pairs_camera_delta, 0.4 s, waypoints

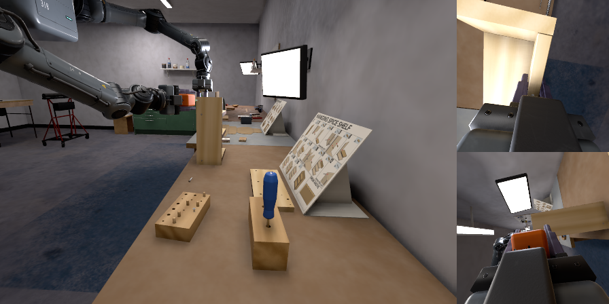R -138 -190 819, 62 -17 77, -2 97 23, 46. L -132 -236 1113, -4 100 -1, -100 -4 6, 22. Base. Camera 1227, 2 -96 -28

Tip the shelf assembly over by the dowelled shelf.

R: position x=+0 y=-2 z=+2 rotation rx=+0.0 ry=+0.0 rz=+0.1 grip=-10 | L: position x=+1 y=-1 z=-2 rotation rx=-0.4 ry=+0.2 rz=+0.0 grip=-22 | base forward=+0 left=+0 turn_left=+0.0
